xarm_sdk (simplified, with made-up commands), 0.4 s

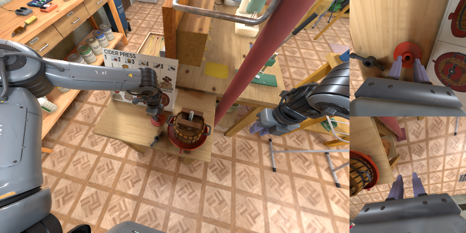R 458 -268 204, 0 0 -100, -1 -100 0, 26. L 498 187 55, 0 1 -100, 100 -6 0, 33. Base. Camera 222 15 645, 45 11 -89, 24 -97 0
right.set_servo_cartesian([458.1, -268.3, 204.3, -179.9, 0.1, -0.3])
right.set_gripper_position(237)
left.set_servo_cartesian([498.2, 186.9, 54.8, -180.0, -0.4, 86.7])
left.set_gripper_position(297)
base.move(0.0, 0.0, 0.0)

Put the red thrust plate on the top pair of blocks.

left.set_servo_cartesian([498.2, 186.9, 52.1, -180.1, 0.1, 86.8])
left.set_gripper_position(396)
base.move(0.0, 0.1, 0.0)
